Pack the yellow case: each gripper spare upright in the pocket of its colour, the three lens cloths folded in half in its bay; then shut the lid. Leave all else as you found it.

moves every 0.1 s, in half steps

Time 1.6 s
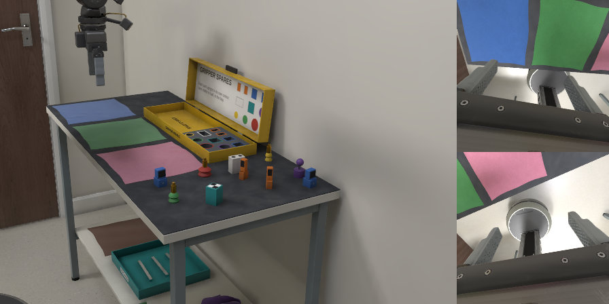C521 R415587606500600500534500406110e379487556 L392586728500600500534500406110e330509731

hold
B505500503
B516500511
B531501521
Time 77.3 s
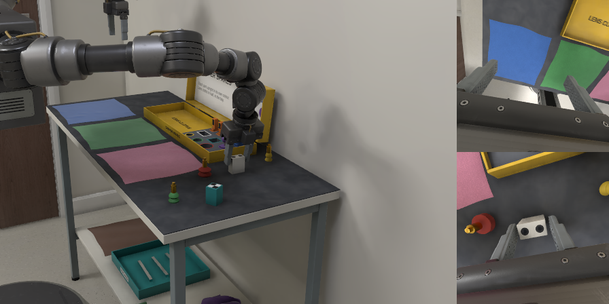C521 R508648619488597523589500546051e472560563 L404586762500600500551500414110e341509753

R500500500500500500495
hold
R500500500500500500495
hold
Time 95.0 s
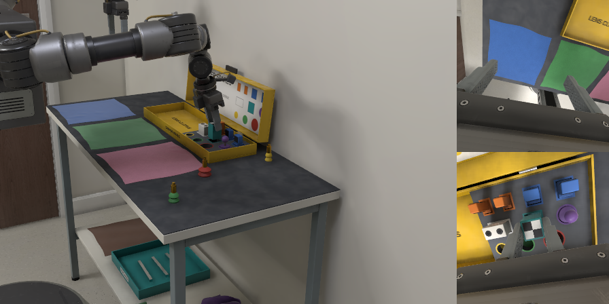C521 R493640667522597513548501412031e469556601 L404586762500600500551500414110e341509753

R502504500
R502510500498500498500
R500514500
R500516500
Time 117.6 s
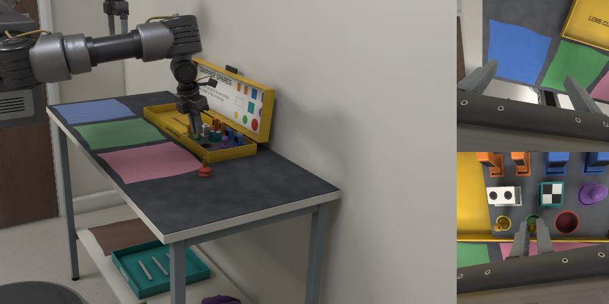C521 R479644668519597517564501423013e470557599 L404586762500600500551500414110e341509754

R500516500
R500512500
R500508500
R500504500
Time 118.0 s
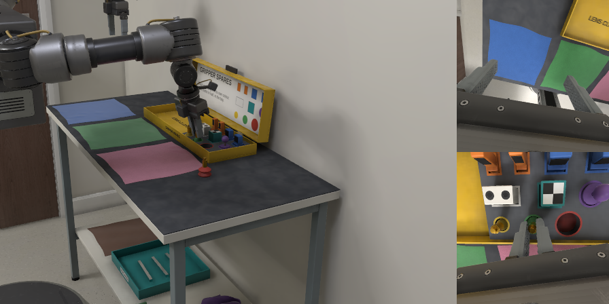C521 R479646668519597517564501423013e470559599 L404586762500600500551500414110e341509754

hold
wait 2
R500498500500500500512
hold
hold
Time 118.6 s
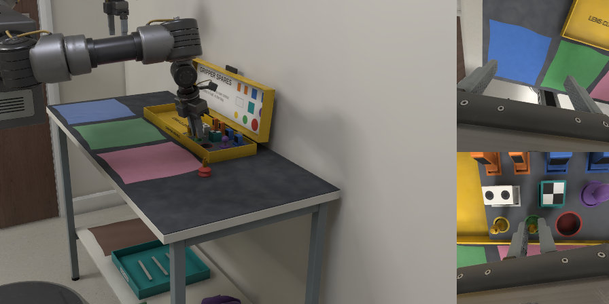C521 R479646668519597517564501423025e470559599 L404586762500600500551500414110e342509754

hold
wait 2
R500494498
R500486498
R500472500
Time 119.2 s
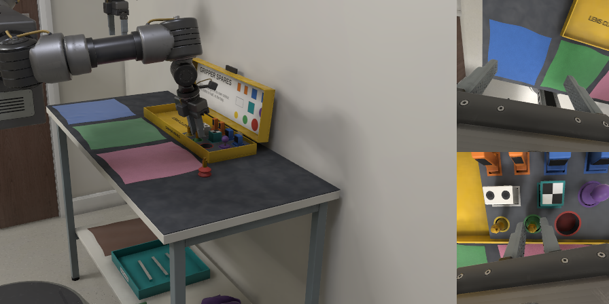C521 R479645668519597517564501423025e470558599 L404586762500600500551500414110e342509754

R498462498
R499458490e497464492
R501460478500500500503e499466478
R505470458500502500500
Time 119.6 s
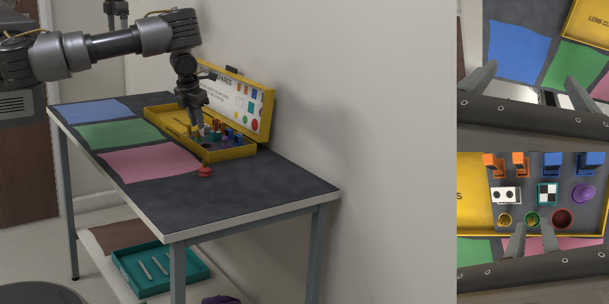C521 R479638666519597517564501424025e470552596 L404586762500600500551500414110e342509754

R508484440500502500505
R511496425
R511502415
R510502410500502500500
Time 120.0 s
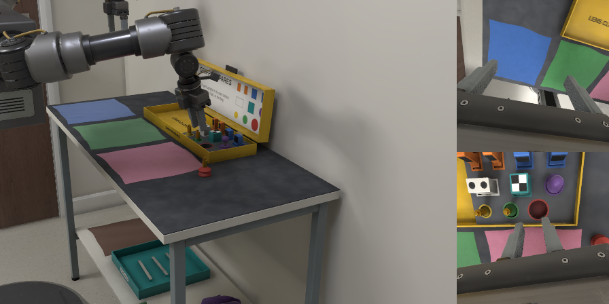C521 R481635651520597517564501423030e472551582 L404586762500600500551500414110e341509753

R510502410e501498416
R511502413498502500500
R512504411498502500504
R512504411
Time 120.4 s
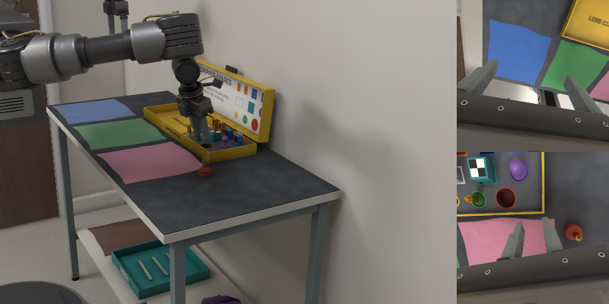C521 R483636636520597517563500422030e471551564 L404586762500600500551500414110e341509754

R510504410500502500500
R509504418
R509502426
R507502446
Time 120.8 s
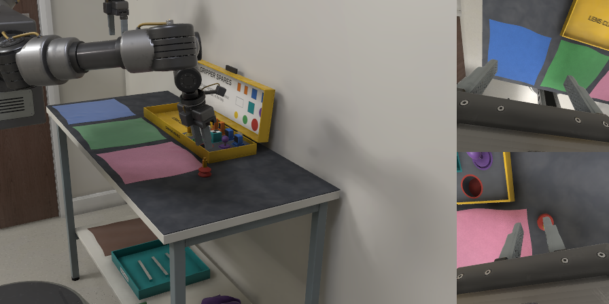C521 R485637618521596516562500421034e468554547 L404586762500600500551500414110e342509754

R504502466500502500500
R501502484e495496490
hold
hold
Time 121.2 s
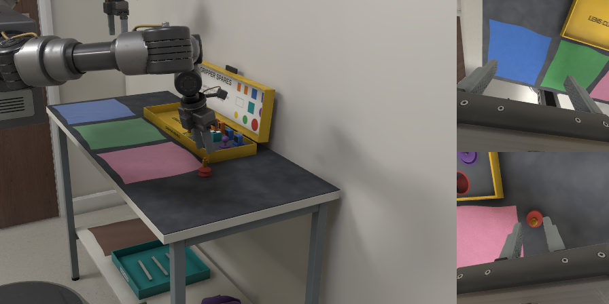C521 R486637612521596516561500421034e467554543 L404586762500600500551500414110e341509754

hold
hold
R500506498
R502514498
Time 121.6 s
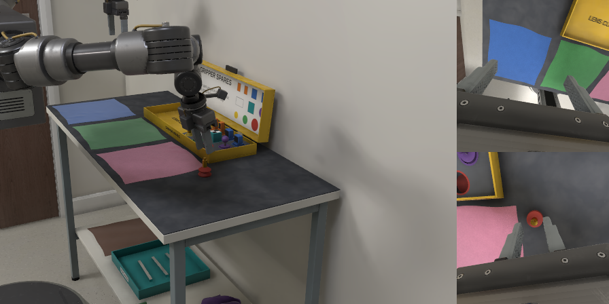C521 R486638612521596516561500421034e467554543 L404586762500600500551500414110e341509754

R502528498
R502538500
R500540500498498500500
R500536500
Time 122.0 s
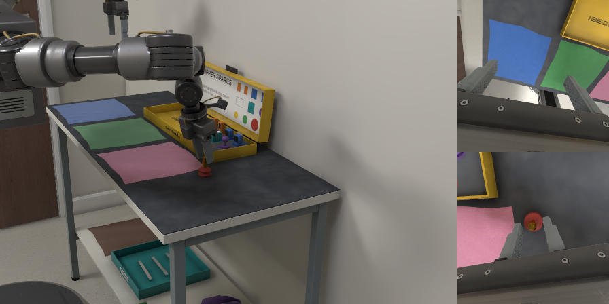C521 R486645612520597516562500421034e468558544 L404586762500600500551500414110e341509754

R500526500500500500500
R498518500
hold
hold
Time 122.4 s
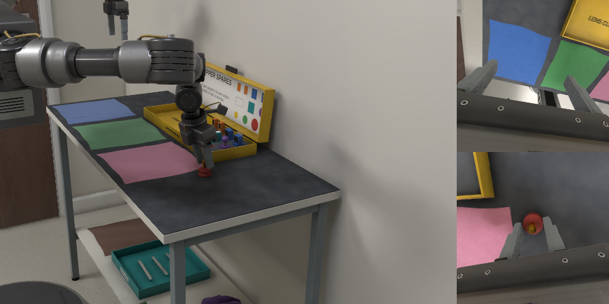C521 R486648612520597516562500421034e468560544 L404586762500600500551500414110e341509754

hold
R500500500500500500495
hold
hold
R500500500500500500495
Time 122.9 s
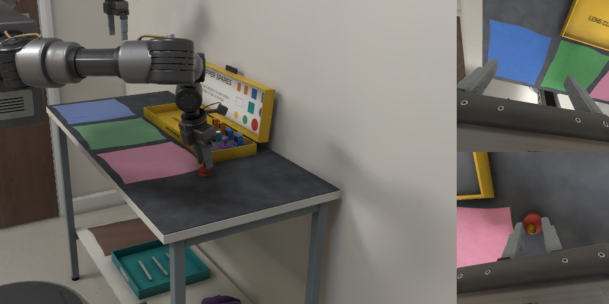C521 R486648612520597516562500421029e468560544 L404586762500600500551500414110e341509754

hold
R500500500500500500495
hold
R500498500500500500495
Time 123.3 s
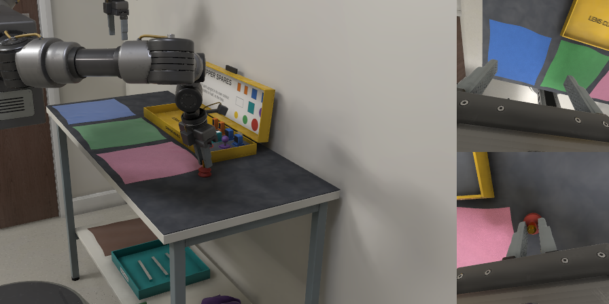C521 R486648612520597516562500421014e468560544 L404586762500600500551500414110e341509754

hold
R500500500500500500496
hold
R498500500500500500496
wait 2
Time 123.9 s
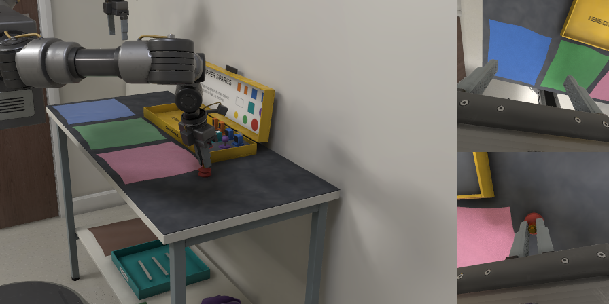C521 R486648612520597516562500421013e468561544 L404586762500600500551500414110e341509754

hold
R500490500
R500480500
R500464500
R500452502
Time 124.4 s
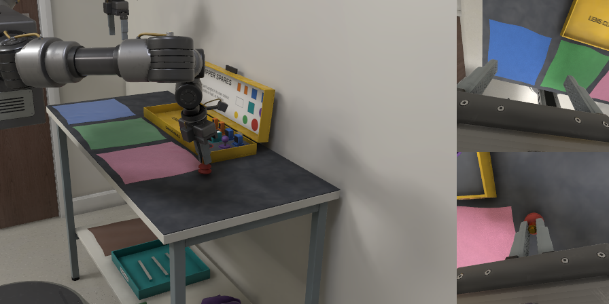C521 R486644612520597516562500421013e468559543 L404586762500600500551500414110e341509754

R500446508e496462502
R499448518
R500460538
R500474558
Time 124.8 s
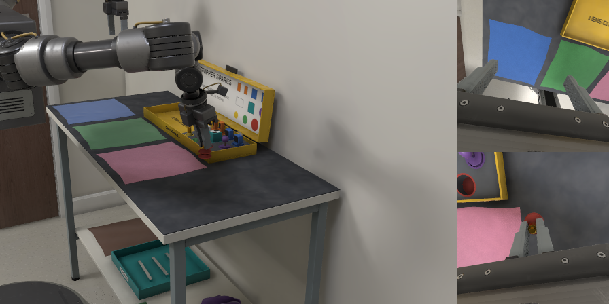C521 R486634615520597516562500421013e468552546 L404586762500600500551500414110e342509754

R499486576
R501494586
R500498590
R498498590
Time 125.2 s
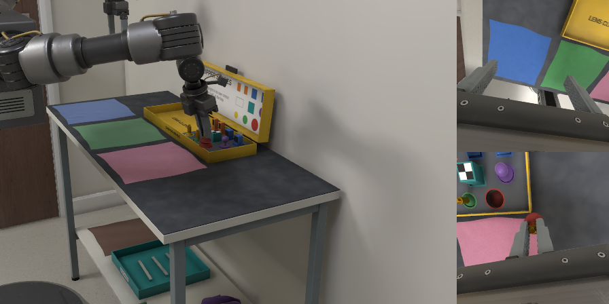C521 R486633632520597515562500421013e471550563 L404586762500600500551500414110e341509753

R498498590e505492588
R499502584e501494584
R500508572502500498500
R500516558
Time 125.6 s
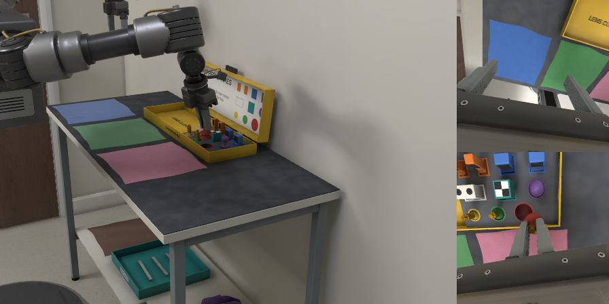C521 R486633649520597516562500421013e471550580 L404586762500600500551500414110e342509754

R502524534
R503530516
R502524506
R502516504
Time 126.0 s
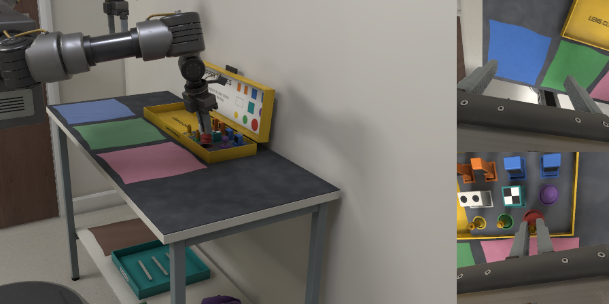C521 R486639654521597516561500421013e472553585 L404586762500600500551500414110e341509754

R500508502
hold
hold
hold
R500502498
